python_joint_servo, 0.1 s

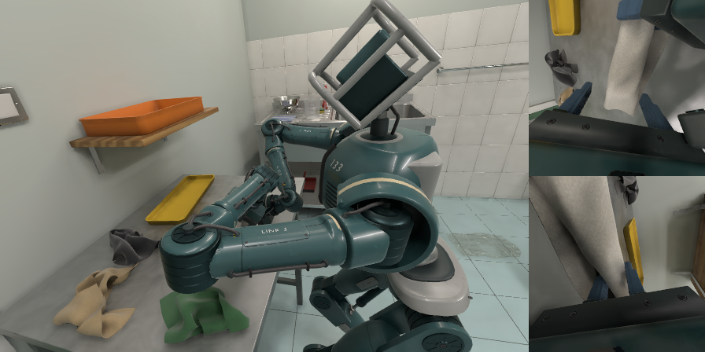R joints 98 13 -124 129 16 -103 38, 452 -49 858, 95 -1 -32, 32 0 95, 28. L joints 96 30 -93 130 56 -94 9, 425 68 894, 62 0 -78, -78 1 -62, 85. Torso joints 271. Base. Camera 121 606 1330, 28 -86 -42, -96 -26 -10
right.servo_j([1.714, 0.235, -2.162, 2.246, 0.280, -1.792, 0.659])
right.gripper.move(0.028)
left.servo_j([1.677, 0.519, -1.628, 2.267, 0.978, -1.632, 0.163])
left.gripper.move(0.085)
torso.move(0.271)
base.move(0.000, 0.000, 0.000)

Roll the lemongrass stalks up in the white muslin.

right.gripper.move(0.027)
left.servo_j([1.678, 0.527, -1.569, 2.146, 1.165, -1.596, 0.032])
